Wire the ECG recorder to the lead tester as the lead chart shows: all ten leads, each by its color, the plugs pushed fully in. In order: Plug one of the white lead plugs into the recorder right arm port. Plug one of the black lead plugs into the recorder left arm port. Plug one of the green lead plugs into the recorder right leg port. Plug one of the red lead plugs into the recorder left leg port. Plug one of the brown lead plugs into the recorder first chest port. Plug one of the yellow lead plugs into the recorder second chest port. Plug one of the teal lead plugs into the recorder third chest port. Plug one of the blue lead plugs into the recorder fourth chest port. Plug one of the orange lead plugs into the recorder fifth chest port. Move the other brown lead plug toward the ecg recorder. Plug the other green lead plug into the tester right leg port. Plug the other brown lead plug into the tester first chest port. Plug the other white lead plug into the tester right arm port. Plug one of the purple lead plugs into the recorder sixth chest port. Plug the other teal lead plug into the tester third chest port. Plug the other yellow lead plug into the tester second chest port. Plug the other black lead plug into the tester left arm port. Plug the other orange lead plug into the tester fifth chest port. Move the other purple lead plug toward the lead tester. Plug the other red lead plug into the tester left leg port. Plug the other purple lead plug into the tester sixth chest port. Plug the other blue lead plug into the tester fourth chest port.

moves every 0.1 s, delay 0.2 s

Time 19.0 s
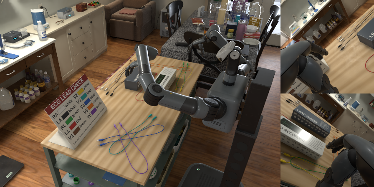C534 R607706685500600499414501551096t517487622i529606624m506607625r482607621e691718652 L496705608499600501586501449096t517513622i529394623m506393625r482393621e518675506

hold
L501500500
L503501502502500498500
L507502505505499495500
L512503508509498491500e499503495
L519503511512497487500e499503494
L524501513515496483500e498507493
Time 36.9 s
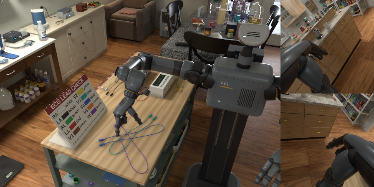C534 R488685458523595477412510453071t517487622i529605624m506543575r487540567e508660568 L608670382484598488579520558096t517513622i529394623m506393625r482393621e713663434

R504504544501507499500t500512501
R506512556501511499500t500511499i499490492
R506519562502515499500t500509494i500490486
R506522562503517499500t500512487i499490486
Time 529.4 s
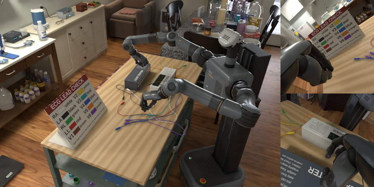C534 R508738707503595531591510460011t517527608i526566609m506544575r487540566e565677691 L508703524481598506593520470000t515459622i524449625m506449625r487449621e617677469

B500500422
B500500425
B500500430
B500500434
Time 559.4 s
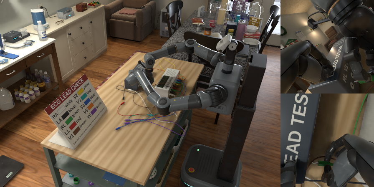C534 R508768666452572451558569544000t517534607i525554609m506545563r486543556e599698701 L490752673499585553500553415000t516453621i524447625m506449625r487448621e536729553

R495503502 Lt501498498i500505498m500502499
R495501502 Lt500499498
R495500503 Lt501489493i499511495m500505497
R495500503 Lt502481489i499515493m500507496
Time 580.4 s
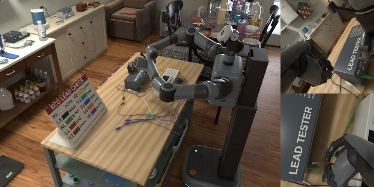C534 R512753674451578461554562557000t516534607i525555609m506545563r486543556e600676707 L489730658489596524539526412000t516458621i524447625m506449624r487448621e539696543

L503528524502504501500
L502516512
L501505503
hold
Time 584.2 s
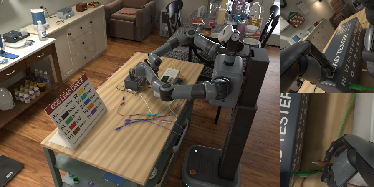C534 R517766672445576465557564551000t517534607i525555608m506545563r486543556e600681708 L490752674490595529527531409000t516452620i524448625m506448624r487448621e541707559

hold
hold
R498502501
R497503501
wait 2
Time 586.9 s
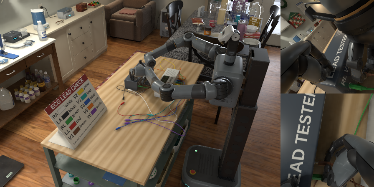C534 R507770675449578463556563555000t517534607i525555608m506545563r486543556e594686704 L490752674490595530527531409000t516452620i524447625m506448624r487448621e541708559

R489501504t504514493i499486491
R488501504t505515493i499485490
R488501504
R488501503 L500517499
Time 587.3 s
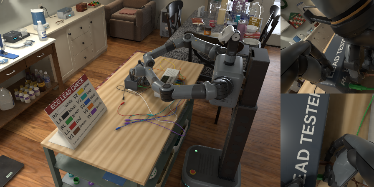C534 R506770676449578463556562554000t515535606i525555608m506545563r486543556e593687703 L490752674489595530527531409000t516452620i524447625m506448624r487448621e541708559

Ri499484489e495498495
hold
hold
hold
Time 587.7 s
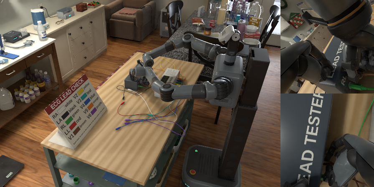C534 R504770676449578464556562554000t514536606i525555608m506545563r486543556e592687702 L491752674489595530527532409000t516452620i524447625m506448624r487448621e541708558

R496502501t504507497i500491495
R500502499t500501500i500499500
R501502498t500499500i500501500
R501502498t500498500i500502500 L499515499
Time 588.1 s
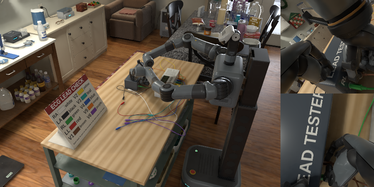C534 R504770676449578464556562554000t514536606i525555608m506545563r486543556e592687702 L491752674489595530527532409000t516452620i524447625m506448624r487448621e541708558

R501503499t500498499i500502499 L500506500498500499500
Rt499497500i500502500 L499495499499500500500
R500502500t501492501i501509500m500499504r500498504 L498483494500500501500
R502497501t503491501i501508500m500498507r500497506 L498470487501499501500
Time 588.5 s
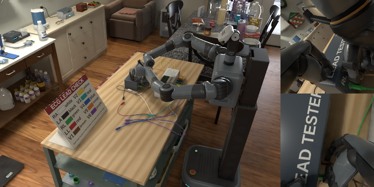C534 R505770676448577464556563555001t514534607i525557609m506545563r486543556e593686703 L490752674490595530527531409000t516452620i524447625m506448624r487448621e541708558

R505484505t503494501m500499508r500498507 L500460476499496499500
R507469510501502499500t502500500i500501500m500500507r500499506 L500453467498493499500e497475467
R508454510502505498500r500500504 L500453458498491499500e499472460
R510445508503507498500t500502500m500500503 L502458451497490498500
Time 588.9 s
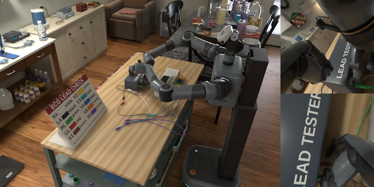C534 R506768677449578463556563554013t517525607i526566608m506543570r487540562e594685704 L490741668489595529529531409000t516452620i524447625m506448624r487448621e540703551

R524450513504509497500r500500501 L502463446497489498500t504483492i499517493m500508496
R540463522504511496500r500500501 L503466444497488498500t503491496i499511496m500505498
R551476529504512496500 L504469443497488497500t501498499i499507498m500503499
R555486532504512496500 L504471443497489497500t500506501i500502499m500501500e519480457
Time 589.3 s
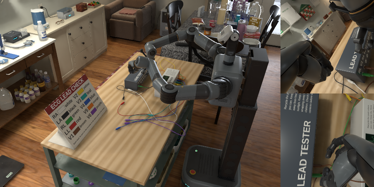C534 R512747682448580472563559551011t517527607i526565608m506544574r487540566e602673707 L490722648486596524543528414000t516452621i524447625m506448624r487448621e541693532

R557492533504513495500 L503473442497490497500i500502499e523479458
R557496532504513494500 L502475444497491497500m500500501e524480464
R557498532504513494500 L501479452498493498500t500502500m500499500
R557499533503514493500 L500484463498496499500t500502500
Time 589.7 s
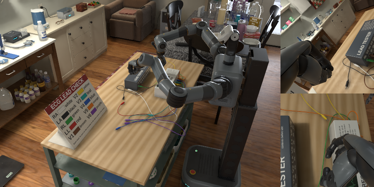C534 R535740696448584486574553541011t517527607i526565608m506544575r487540567e621668716 L492709623486597518558523422000t516457621i524447625m506449625r487448621e549684513

R557500534503515493500 L500492479i500501500
R556502533503514493500 Lm500501500
R557504533503514493500 Lm500501500
R557505533503514493500
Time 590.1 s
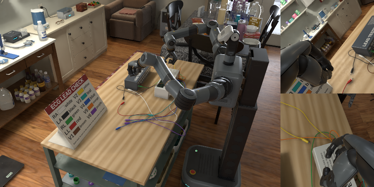C534 R560739710454589500585544527011t517527607i526565608m506544575r487540567e642669720 L492702607486598515563521426000t516458621i524448625m506448625r487448621e557680503

R556507532502514493500
R553509531502513493500 Li500502499
R545512526502510494500 Lt501499500m500501499
R534512520501508496500
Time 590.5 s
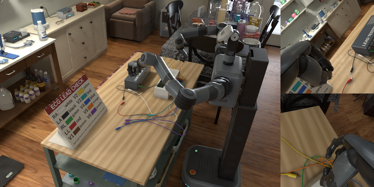C534 R585741724463592512593536510011t517527607i526565608m506544575r487540567e662673719 L492703607486598515564520425000t515459621i524448625m506448625r487448621e557680503

R520508511
Lm500501500
hold
hold
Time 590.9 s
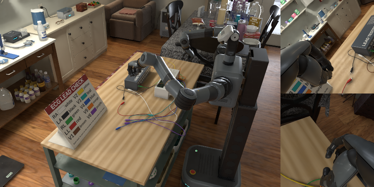C534 R600745733470594517595531500011t517527607i526565608m506544575r487540567e673676716 L492702607486598515564520425000t516459621i524448625m506449625r487448621e557680503

R500500501500500499500 Lm500502499
hold
R500500500 L500500500 B500500503
B500500510
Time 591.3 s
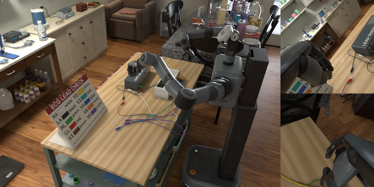C534 R600745733471594517595530500011t517527607i526565608m506544575r487540567e672676717 L492703606486598515564520425000t516459621i524448625m506449625r487448621e557680503

B500500520
R499500499 B500500531
L500500498 B500500541
L500500498500499500500i500502500 B500500549
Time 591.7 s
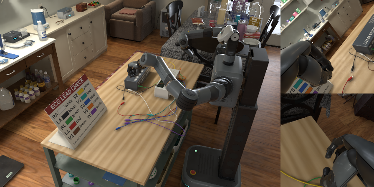C534 R596745732470594516595530503011t517527607i526565608m506544575r487540567e669676717 L492703603486598514565520427000t516459621i524448625m506449625r487448621e559680501

L500500498 B500500557
R499500499 Lt501499500 B500500563
B500500569
L500500499t501498500i500502499 B500500574
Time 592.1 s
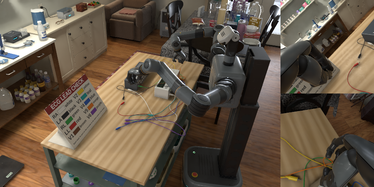C534 R577745723468594512594530516011t517527607i526565608m506544575r487540567e651676719 L492703579484598512576520438000t516459621i524448625m506449625r487448621e574680489

B500500578
B500500581
B500500581
B500500580
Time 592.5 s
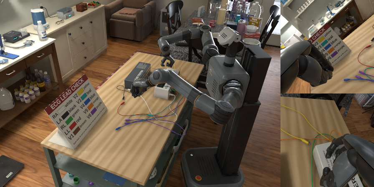C534 R550745703467594505588529536011t517527607i526565608m506544575r487540567e623676716 L499703545482598508587520456000t516459622i524448625m506449625r487448621e598680475

B500500578
B500500574
B500500569
B500500563
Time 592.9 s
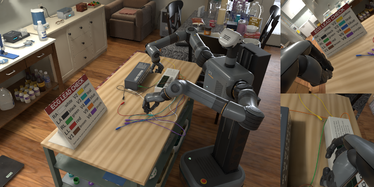C534 R529745680466594498579529554011t517527607i526565608m506544575r487540567e595676706 L513703514480598504595520476000t516459622i524448625m506449625r487448621e629680466

B500500556
B500500548
R500500501 B500500539
L499500501 B500500529
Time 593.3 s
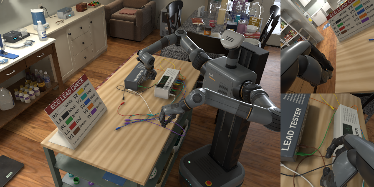C534 R513745651468594490565529570011t517527607i526565608m506544575r487540567e574676693 L534703486480598500598520497000t516459622i524448625m506449625r487448621e654680464

B500500519
R500500502 B500500509
R501500502e502504502 L499499502
hold
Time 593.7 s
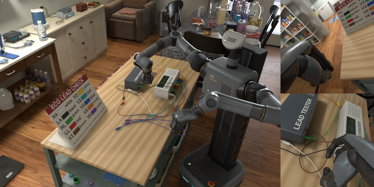C534 R508745638469594487558529576011t517527607i526565608m506544575r487540567e565676686 L545703475480598498598520507000t516459622i524448625m506449625r487448621e666680465

hold
R500500500
hold
hold
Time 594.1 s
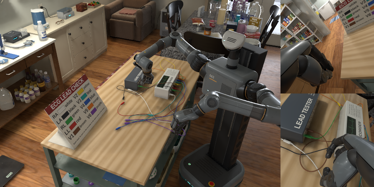C534 R508745638469594487557529576011t517527607i526565608m506544575r487540567e565677686 L545702476480598498598520507000t516459622i524448625m506449625r487448621e666680465

R501512503501502499500
R501526504502504499500
R500539499503505499500
R500547494503506499500
R500545491502505499500
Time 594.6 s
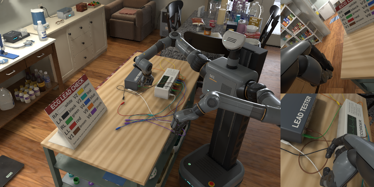C534 R509751639469595489560528575011t517527607i526565608m506544575r487540567e563676685 L545702476480598498598520507000t516459622i524448625m506449625r487448621e666680465

R500535491501503499500
R501519495
R501506498
hold
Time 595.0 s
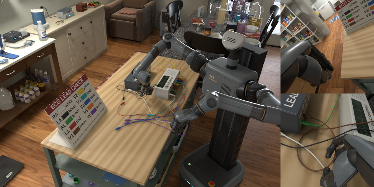C534 R508769636471595496566524572011t517527607i526565608m506544575r487540567e552676676 L545703475480598498598520507000t516459622i524448625m506449625r487448621e666680465

hold
hold
hold
R500498500
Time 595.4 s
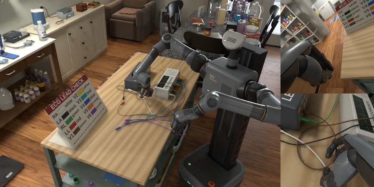C534 R509771635471595495566524571011t517527607i526565608m506544575r487540567e551676676 L545703476480598498598520507000t516459622i524448625m506449625r487448621e666680465

R501498501
hold
hold
hold
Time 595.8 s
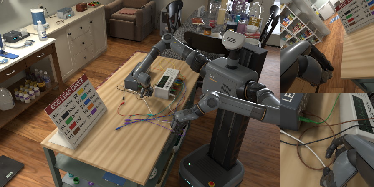C534 R509770635471595495566524571011t517527607i526565608m506544575r487540567e552676676 L545703476480598498598520507000t516459622i524448625m506449625r487448621e666680465

R504501489
R509502477
R511502472
R510502475e487497484
R506502485
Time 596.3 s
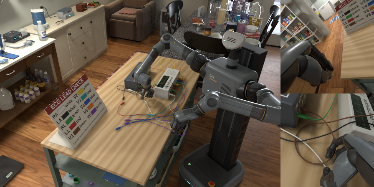C534 R511771631471595495566524571011t517527607i526565608m506544575r487540567e549676674 L545702476480598498598520507000t516459622i524448625m506449625r487448621e666680465

hold
hold
hold
hold
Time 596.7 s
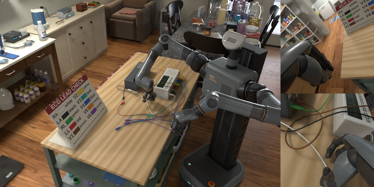C534 R513771624471595496566524572011t517527607i526565608m506544575r487540567e546675669 L545703475480598498598520507000t516459622i524448625m506449625r487448621e666680465

hold
hold
R500502500
R500505500
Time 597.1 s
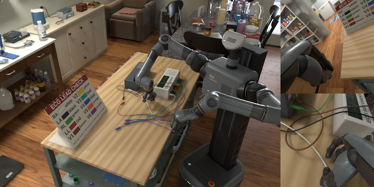C534 R513771624471595495566524571011t517527607i526565608m506544575r487540567e546675669 L545703476480598498598520507000t516459622i524448625m506449625r487448621e666680465

R500506500
R500505500
R500505500
R500506500
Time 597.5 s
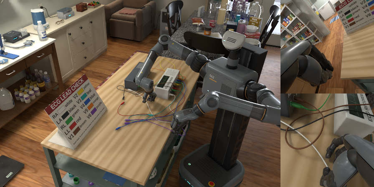C534 R513773624471595495566524571011t517527607i526565608m506544575r487540567e545676669 L545703476480598498598520507000t516459622i524448625m506449625r487448621e666680465

R500506500
R500505500
R500505500
R501506500
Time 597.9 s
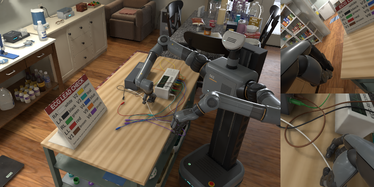C534 R513776624471595495566524571011t517527607i526565608m506544575r487540567e544676668 L545703476480598498598520507000t516459622i524448625m506449625r487448621e666680465

R501506500
R500499500i500501501
hold
hold
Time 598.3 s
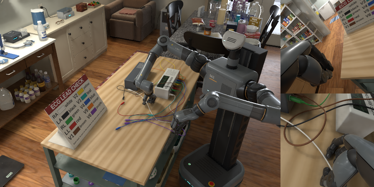C534 R513777624470595496566524571010t517527607i526564608m506544575r487540567e543677667 L545702476480598498598520507000t516459622i524448625m506449625r487448621e666680465

hold
hold
hold
R495501497500500499500
R490502493
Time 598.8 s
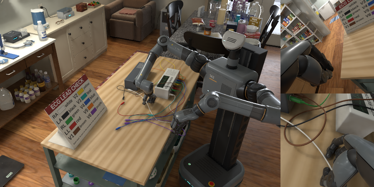C534 R513777624471595495566524571011t517527607i526565609m506544575r487540567e544677667 L545703476480598498598520507000t516459622i524448625m506449625r487448621e666680465

R485502490
R481502488
R479502486
R478502485
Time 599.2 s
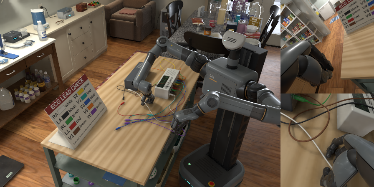C534 R510777621472596496566523571011t517527607i526565608m506544575r487540567e541677664 L545702476480598498598520507000t516459622i524448625m506449625r487448621e666680465

R476502485i500501501
R475502484
R474502484
R473502483
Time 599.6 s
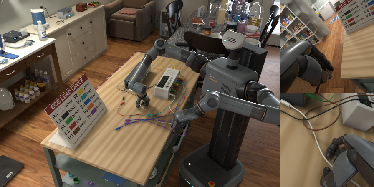C534 R500777615472596496566523571011t517527607i526565608m506544575r487540567e536679656 L545702476480598498598520507000t516459622i524448625m506449625r487448621e666680465

R472503483i500500502e490506476
R471503483e491506475
R471503483
R472503483
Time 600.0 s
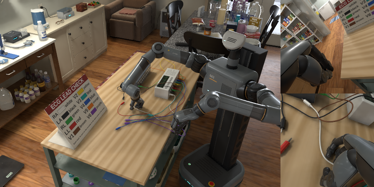C534 R489777608472596496566522571011t517527607i526566608m506544575r487540567e532681647 L545702476480598498598520507000t516459622i524448625m506449625r487448621e666680465

R474503483
R475504483
R477504482i500501501
R478504483
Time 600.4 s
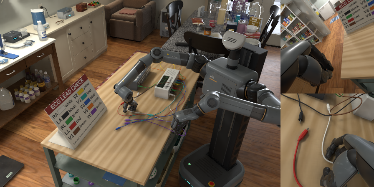C534 R478777601472596496566522571011t517527607i526565609m506544575r487540567e528685636 L545702476480598498598520507000t516459622i524448625m506449625r487448621e666680465

R479504483
R480504484i500501502
R483504486
R486504488
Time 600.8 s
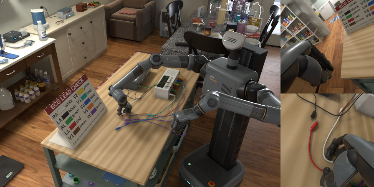C534 R468777594472596496566523571011t517527607i526565609m506544575r487540567e527691625 L545702476480598498598520507000t516459622i524448625m506449625r487448621e666680465

R492505492
hold
hold
hold
